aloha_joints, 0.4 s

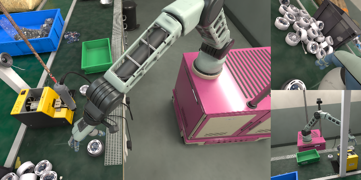R joints -39 40 1 71 -16 34 24, 922 446 106, 0 0 -100, 91 42 0, 81, tips 13 -11 103, 20 89 104, 5 90 105, -8 33 56, -18 32 50. Camera 746 637 638, 0 -60 -80, -100 6 -4
[-0.672, 0.693, 0.011, 1.240, -0.272, 0.593, 0.423, 1.00, 0.013, -0.011, 0.103, 0.020, 0.089, 0.104, 0.005, 0.090, 0.105, -0.008, 0.033, 0.056, -0.018, 0.032, 0.050]

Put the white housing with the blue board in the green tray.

[-0.673, 0.694, 0.009, 1.246, -0.273, 0.585, 0.425, 0.96, 0.013, -0.006, 0.104, 0.020, 0.083, 0.105, 0.005, 0.085, 0.105, -0.009, 0.033, 0.056, -0.018, 0.032, 0.050]
